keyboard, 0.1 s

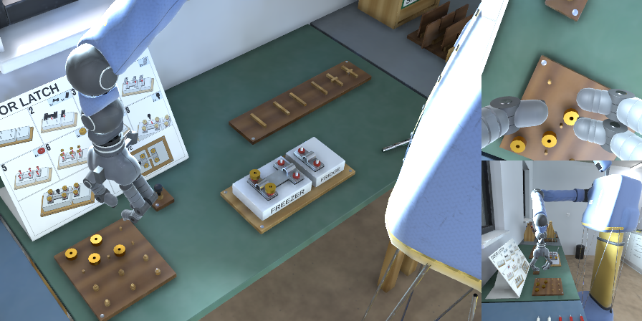R -243 1014 871, 1 100 -1, 88 -1 -47, 24, tips 0 -24 159, 15 23 160, -15 23 160. Base. Camera 1111, 1 71 71, 100 -1 0

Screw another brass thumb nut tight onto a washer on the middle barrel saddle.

> a16 f8 s7 q9
